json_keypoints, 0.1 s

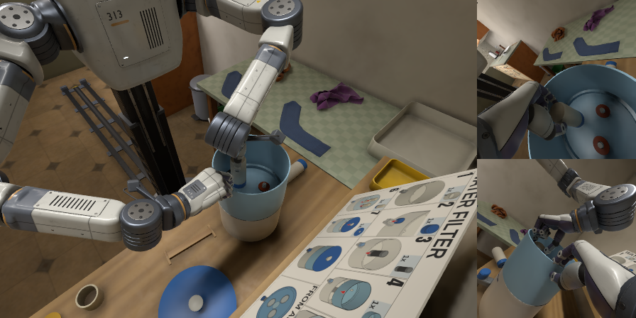R 514 -64 267, 0 57 -82, 0 82 57, 1, tips 15 38 124, 24 54 126, 6 53 125, -10 43 56, -22 42 51. L 461 35 254, -1 0 -100, 73 -68 0, 26, tips 15 -18 124, 15 -73 125, 7 -45 62, -10 -42 56, -22 -42 51. Base. Camera 803 -268 781, -49 44 -75, 68 73 -2
{"right": {"points": [513.5, -132.2, 365.7, 513.6, -72.4, 261.2, 513.6, -55.4, 272.9], "thumb": [15.2, 38.1, 123.6], "index": [24.3, 54.1, 125.5], "middle": [5.8, 53.5, 125.0], "ring": [-10.1, 42.9, 55.9], "little": [-22.0, 42.0, 50.6]}, "left": {"points": [461.2, 35.0, 373.7, 477.2, 19.0, 253.7, 443.8, 50.4, 253.8], "thumb": [14.6, -18.0, 124.1], "index": [14.6, -72.8, 125.4], "middle": [6.7, -44.8, 62.3], "ring": [-9.7, -42.2, 55.9], "little": [-22.0, -41.7, 51.2]}, "base": [0.0, 0.0, 0.000]}

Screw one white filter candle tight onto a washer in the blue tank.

{"right": {"points": [513.9, -133.0, 365.4, 514.2, -72.3, 261.4, 514.2, -55.9, 272.8], "thumb": [18.8, 56.0, 116.7], "index": [21.8, 45.2, 122.3], "middle": [5.1, 42.2, 118.1], "ring": [-10.4, 42.3, 56.2], "little": [-21.4, 41.5, 50.9]}, "left": {"points": [461.3, 35.0, 373.7, 473.0, 24.5, 253.8, 450.2, 45.5, 253.7], "thumb": [15.6, -33.0, 122.1], "index": [16.6, -58.8, 122.4], "middle": [6.7, -44.9, 62.2], "ring": [-9.8, -42.4, 55.6], "little": [-21.4, -40.9, 51.4]}, "base": [0.1, 0.0, 0.000]}
